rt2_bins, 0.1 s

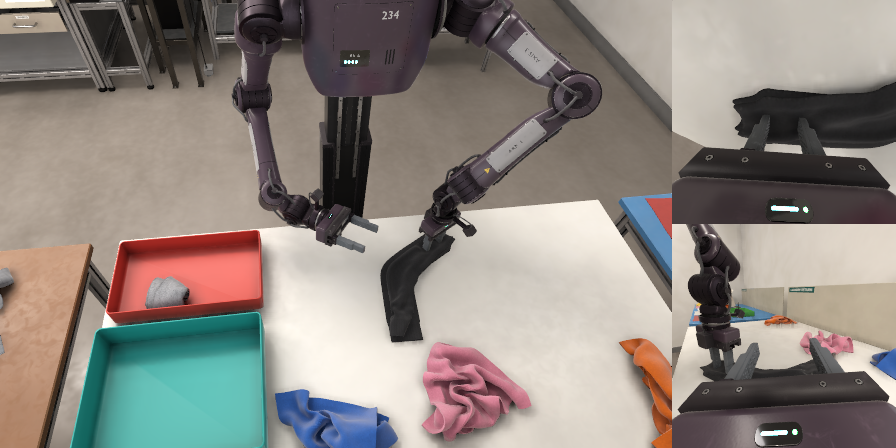R 359 -13 972, 57 82 5, 81 -57 14, 72. L 300 205 836, -1 0 -100, 50 -86 0, 40. Base. Camera 991 -198 1873, -60 10 -79, 13 99 3

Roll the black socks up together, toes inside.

0 128 128 128 128 128 128 87 128 128 128 128 128 128 166 128 128 128
